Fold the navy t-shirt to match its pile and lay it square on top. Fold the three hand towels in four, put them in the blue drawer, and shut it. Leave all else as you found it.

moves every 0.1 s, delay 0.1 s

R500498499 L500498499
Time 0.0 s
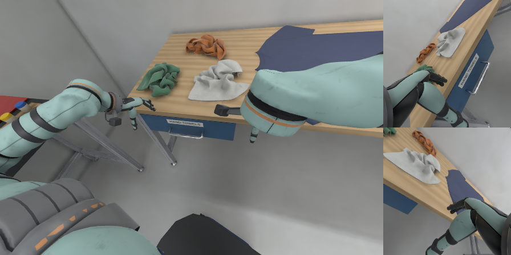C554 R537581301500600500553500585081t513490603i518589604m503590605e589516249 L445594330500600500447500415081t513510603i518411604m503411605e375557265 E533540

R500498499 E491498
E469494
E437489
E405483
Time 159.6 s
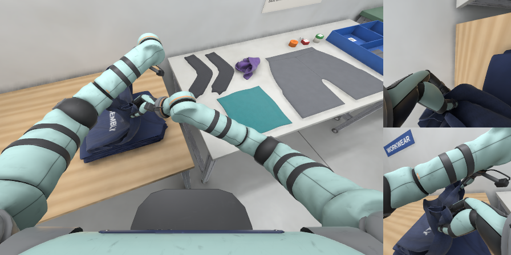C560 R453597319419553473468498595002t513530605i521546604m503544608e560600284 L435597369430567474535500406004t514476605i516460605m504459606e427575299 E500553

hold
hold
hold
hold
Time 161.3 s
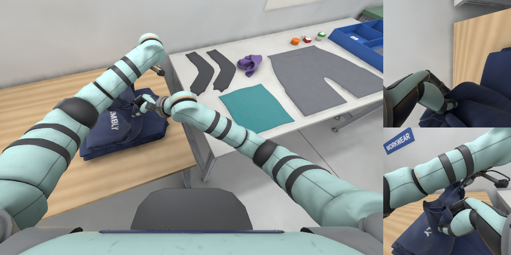C560 R455598318420553474468498595002t513530605i521546604m503544608e562603282 L436598368431567474535500406004t514476605i516460605m504459606e430576299 E500553

R500510498501500500500e493524497 L500508498501500500500e499520504
R500501497e495511496 L501499497t501479493i500513494m500507496
R501496497 Lt501482495i500511495m500506497
L501497497
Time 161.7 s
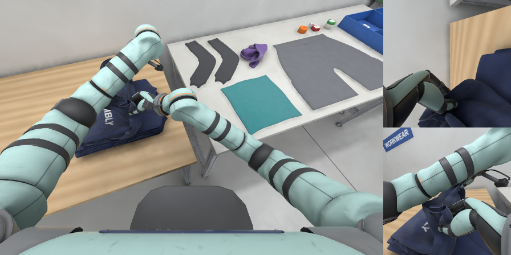C562 R455595313420554474468498595002t513530605i521546604m503544608e559606275 L436595364431568474535499406004t514476605i516460605m504459606e429577296 E500553

hold
Lt500481494
Lt500480494i495509496m499507496
R500499499
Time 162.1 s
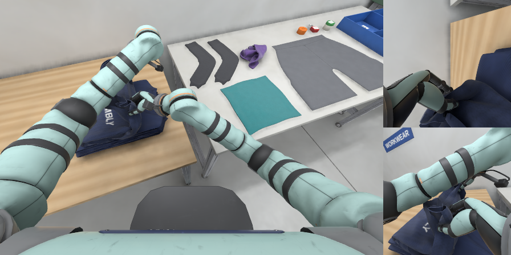C562 R455595314420553474468498595002t513530605i521546604m503544608e559606276 L436595364431567474535500406004t514477605i522461604m505458606e429577297 E500553

R499499498 L499498497 B500498500
R496499497 L496498496 B501496500
R495498497 L495498496 B502494499
R493498498 L493498497 B502492499
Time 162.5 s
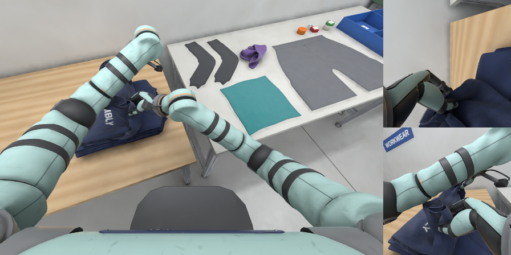C562 R454595314420554474468498595002t513530605i521546604m503544608e558606276 L435595364431568474535500406004t514477605i520461605m502459606e428577296 E500553

R490499497 L490498497 B502490499
R488498495 L488498495 B503488499
R487498495 L487498494 B503486499
R487498495 L486498495500499501500 B503486499
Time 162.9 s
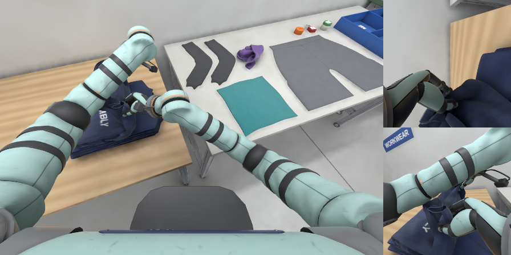C562 R449595313420554474468498595002t513530605i521546604m503544608e554605276 L430595362431568474535499406004t514477605i520461605m502459606e424578294 E500553

R487499495 L486498495 B503486499
R486499495 L486498495 B503486499
R486498496 L486498495 B503486499
R488498496 L487498495 B503487499
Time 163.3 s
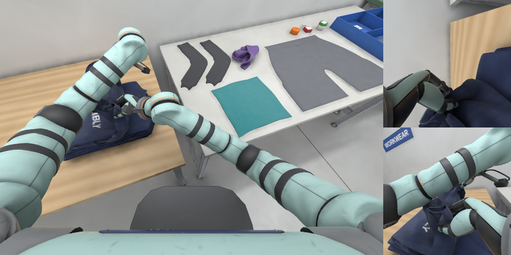C562 R442595311420553473468498595002t513530605i521546604m503544608e548605275 L423595361431567473535500407004t514477605i520461605m502459606e419579292 E500553

R490498496 L489498495 B503489499
R492499496 L491498496 B503491499
R493499497500499500500 L493499497 B502493500
R495498498 L496499497 B501495500
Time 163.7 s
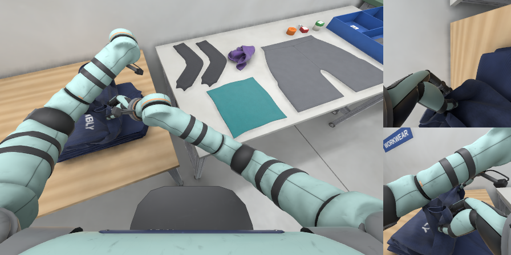C562 R437595310420554473468498595002t513530605i521546604m503544608e543604275 L418595359431567473536500407004t514477605i520461605m502459606e414579290 E500553

hold
hold
L500498499
R501499499
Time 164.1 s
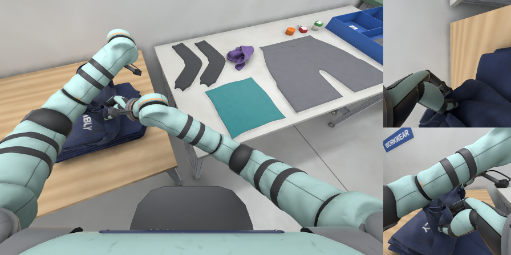C562 R436595309420554473467498594002t513530605i521546604m503544608e542603275 L417595359431567473536500407004t514477605i520461605m502459606e413579290 E500553

hold
hold
hold
hold
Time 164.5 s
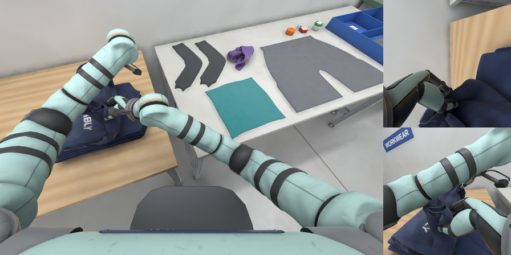C562 R436595309420554473467498594002t513530605i521546604m503544608e543603275 L417595359431567473536500407004t514477605i520461605m502459606e414578290 E500553

R502499499500500501500 L502499499500500502500
R504500500499500503500e508499505 L504500500499500504500
R506502501498500505500e513500506 L507501500498500506500
R508503501498500506500e514501504 L508503501497500507500
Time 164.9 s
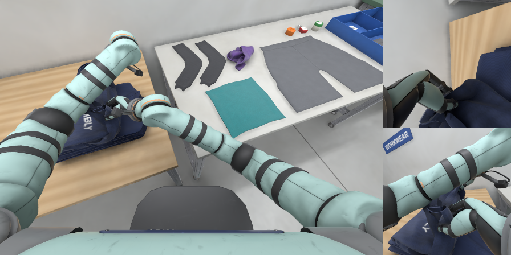C562 R437596310419551472467498594002t513530605i521546604m503544608e545603276 L418596360428564473536500407004t514477605i520461605m502459606e415579290 E500553

R508503501498500506500e514502503 L508503501497500508500
R507503500498500506500e513501502 L508503500497500508500
R507504500498500506500e513501502 L507504500497500508500
R507504501497500507500e512501502 L507503500498500508500
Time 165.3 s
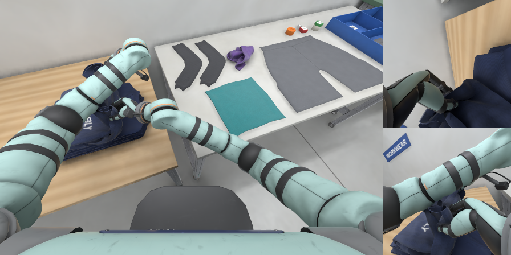C562 R440598310414543471467498595002t513530605i521546604m503544608e550604276 L420598360421553469536500407004t514477605i520461605m502459606e419579292 E500553

R506504501497499507500 L507503501498500508500
R506503501498499506500 L506503501497500507500
R506504501498500506500 L506504500497500507500
R505504500498500506500 L506504500497501508500
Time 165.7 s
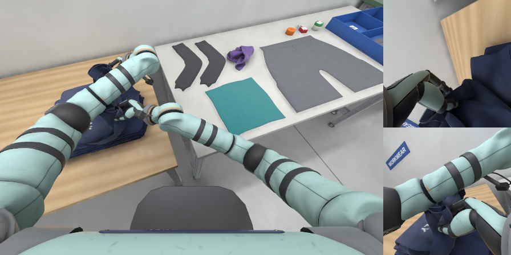C562 R442600311411533469467499594002t513530605i521546604m503544608e555605276 L423600361416542467536500407004t514477605i520461605m502459606e424579294 E500553

R505504500498500506500 L506503500497501508500
R505504500498500506500 L505503500497500508500
R504504500497500506500 L504504500497500508500
R504504500497500506500 L505504500497500507500
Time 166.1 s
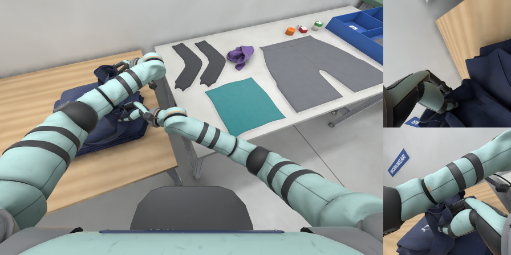C562 R444602312408523468467499594002t513530605i521546604m503544608e557607274 L424602362411530466536500407004t514477605i520461605m502459606e429579295 E500553

R504504500498500506500 L505504500498500507500
R504504500498500506500 L505504499498500508500
R504505500498500506500 L504505499497500508500
R504504500498500506500 L503504499497501507500
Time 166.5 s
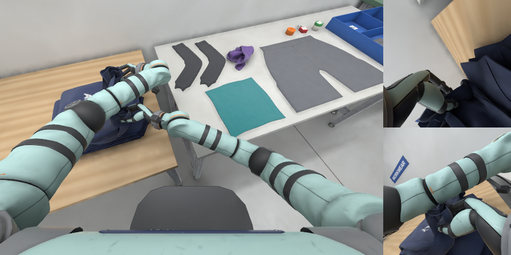C562 R445604312406514468467500595002t513530605i521546604m503544608e560608274 L426604362408518464536500407004t514477605i520461605m502459606e434579296 E500553

R503503500498500505500 L502502499498501506500
R502502500499500503500 L502501499498500504500
hold
hold
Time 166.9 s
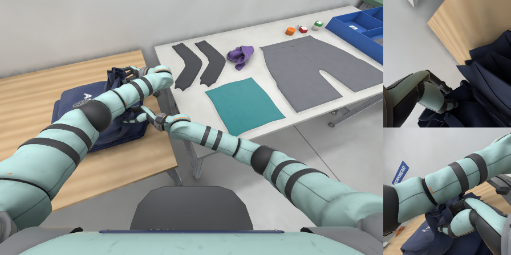C562 R446606313406507468467500595002t513530605i521546604m503544608e562607275 L427606363407509464536500407004t514477605i520461605m502459606e438580297 E500553

hold
hold
hold
R500498498 L500499498
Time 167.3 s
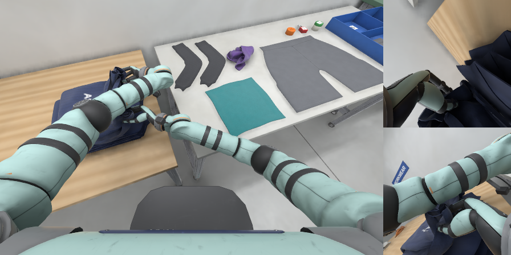C562 R446606313406507468467500595002t513530605i521546604m503544608e562607275 L427606363407509464536500407004t514477605i520461605m502459606e438580297 E500553

hold
L500498498
hold
hold
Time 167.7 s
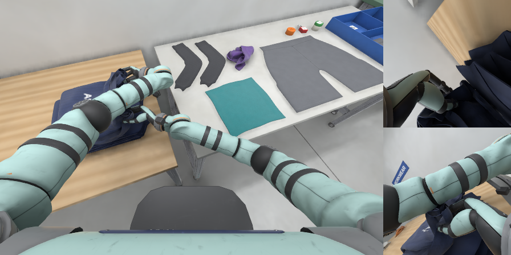C562 R446606313406507468467500595002t513530605i521546604m503544608e562607275 L427606363407509464536500407004t514477605i520461605m502459606e438580297 E500553

hold
hold
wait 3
R502500499 L501499499
R503501499 L503500499
